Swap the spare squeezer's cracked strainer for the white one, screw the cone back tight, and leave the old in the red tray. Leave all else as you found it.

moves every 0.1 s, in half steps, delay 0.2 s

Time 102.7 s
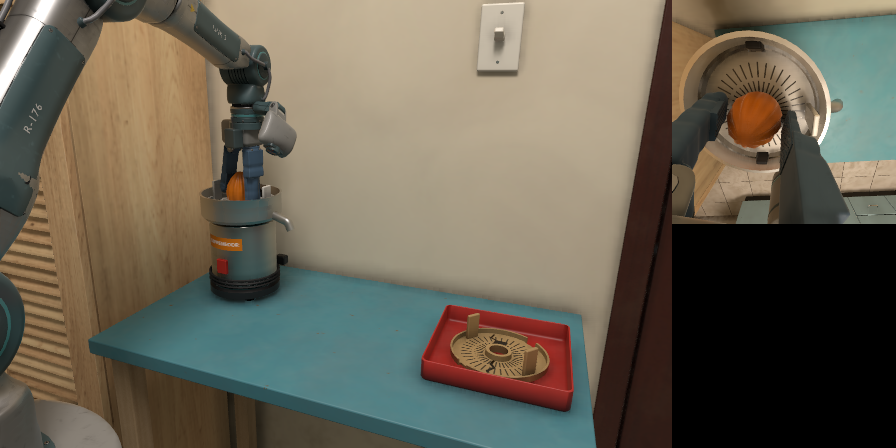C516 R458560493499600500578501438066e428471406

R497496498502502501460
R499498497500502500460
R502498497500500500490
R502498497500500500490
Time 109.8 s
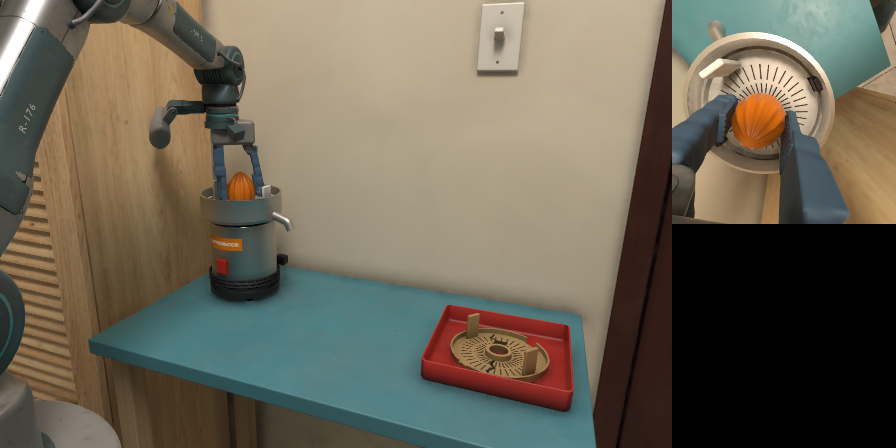C516 R445560497500600500403500477056e422471407

hold
hold
R502498497500502500510
hold
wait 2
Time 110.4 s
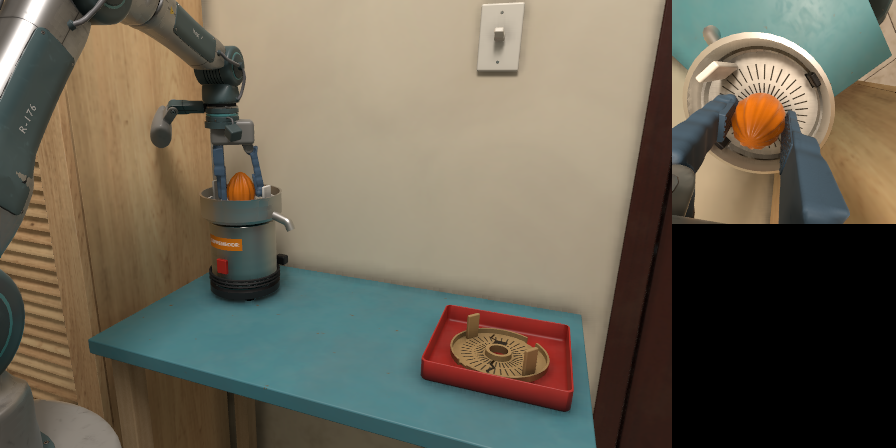C516 R444560497500600500402500481056e422471407

R500498496
R498498496
R498498489501476498500
R504498479501430498500
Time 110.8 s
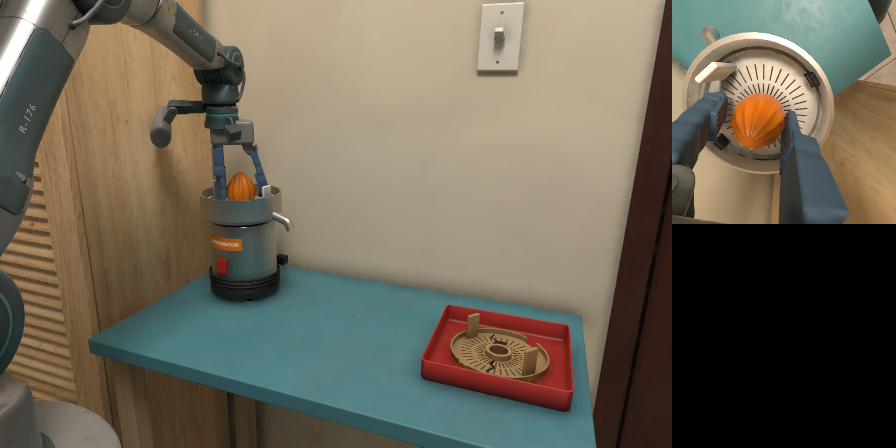C516 R444560497500600500402500482066e422471407

R510496473500398500500
R517498473500388500500
R523498479498386499500
R528498482498386499500
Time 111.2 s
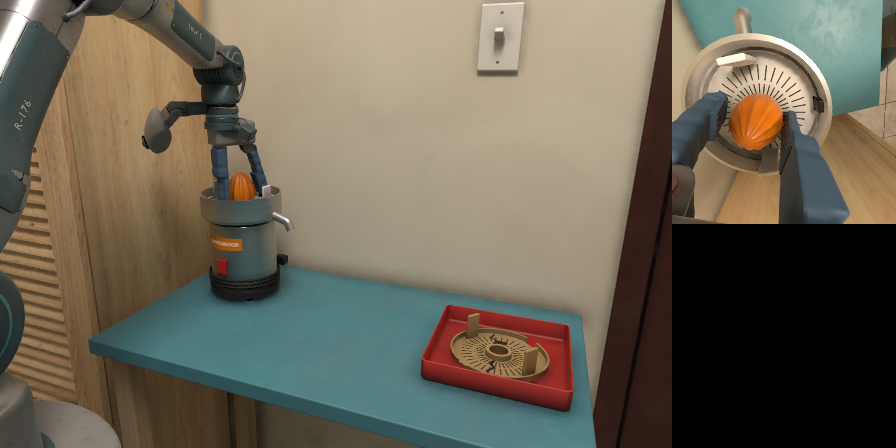C516 R446560493500600501425500434066e422469404

R528498490498388499500
R529498495498388499500
R531498501499388497500
R529498507501386498500
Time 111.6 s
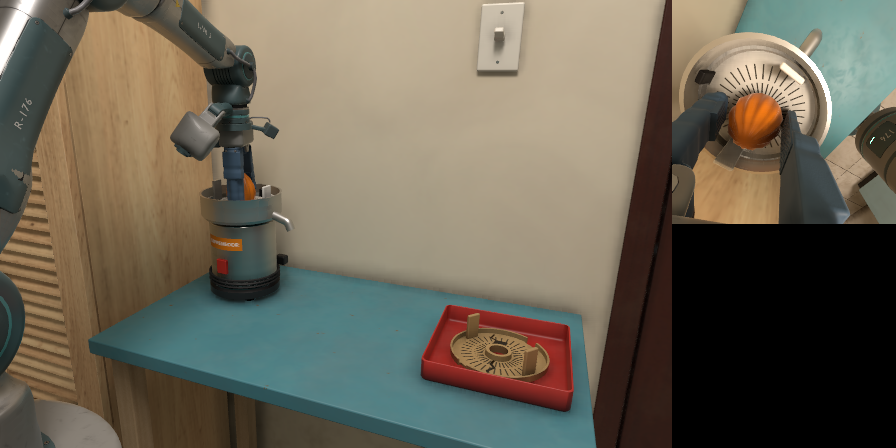C516 R452560491499600500509500400066e425468403

R518498509501412498500
R506496509499456497500
R498496503499490497460
R497498501500500500460
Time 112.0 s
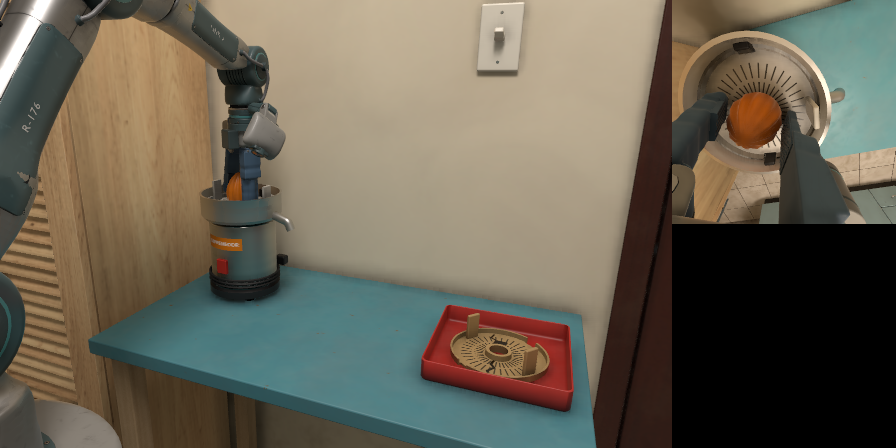C516 R457560492499600500564501423066e427470404

R498498499500502500460
R499498497500502500460
R500498496500502500490
R500498496500500500490
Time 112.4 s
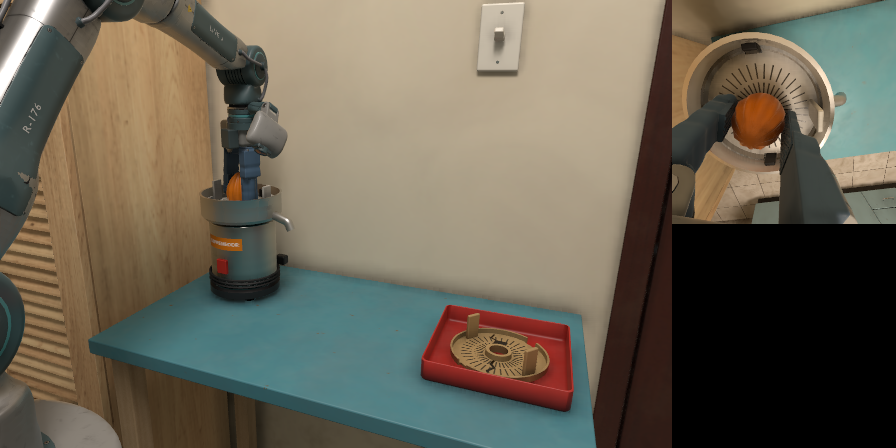C516 R456560493500600500565500424056e427470405

R499498494500510500490
R495498492500528500500
R495498492500530500500
R499498494500520500500
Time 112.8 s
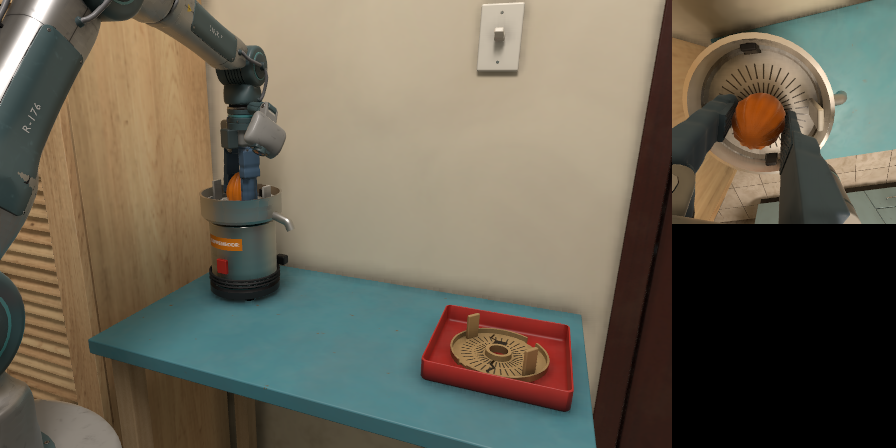C516 R456560493500600500562500421056e427470405

hold
hold
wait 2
R499498494500524500500
R495498492500538500500
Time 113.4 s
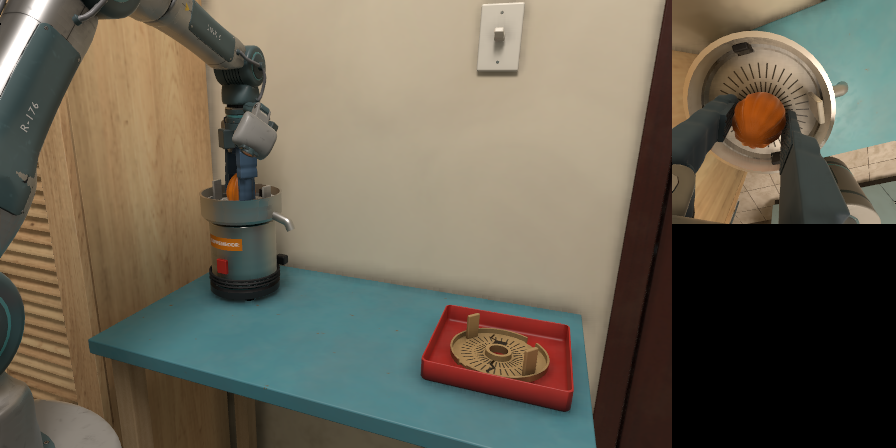C516 R455560492499600500554501416056e426470404

R495498492498530499500
hold
hold
hold
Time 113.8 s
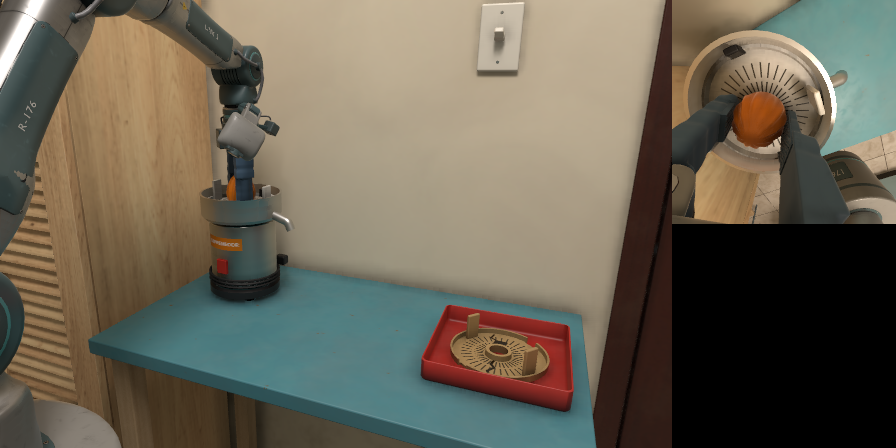C516 R454560492500600501541501409055e426469404

hold
R503498495498508499514
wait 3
R499496497500504500500
hold
